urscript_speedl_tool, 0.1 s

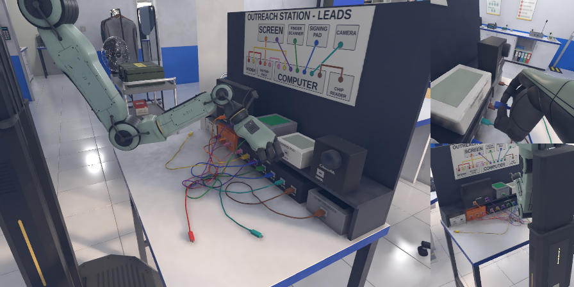R 185 418 792, 41 89 19, 43 -1 -90, 1, tips 22 42 128, 24 69 131, 8 54 76, -13 51 67. Camera 566, -1 42 91, 100 1 0

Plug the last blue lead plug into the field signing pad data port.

speedl(in_tool([0.008, 0.003, 0.009, 0.00, 0.00, 0.00]), a=5)
rq_move(255)
set_thumb([0.000, 0.000, 0.000])
set_index([0.000, 0.000, 0.000])
set_middle([0.000, 0.000, 0.000])
set_ring([0.000, 0.000, 0.000])
